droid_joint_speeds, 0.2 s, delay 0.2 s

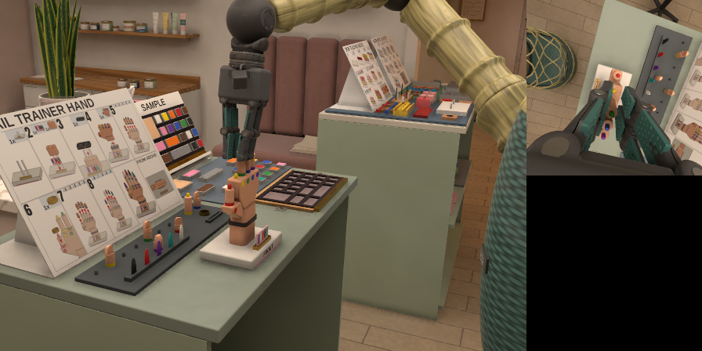R joints 138 37 59 113 -52 -69 -19, 632 -68 210, 4 17 -98, 98 -18 1, 16. Torso joints 508. Camera 367 899 481, 21 -93 -30, -97 -23 2

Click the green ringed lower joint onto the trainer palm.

[0.00, 0.00, 0.00, 0.00, 0.00, 0.00, 0.00, 1.00, 0.000]
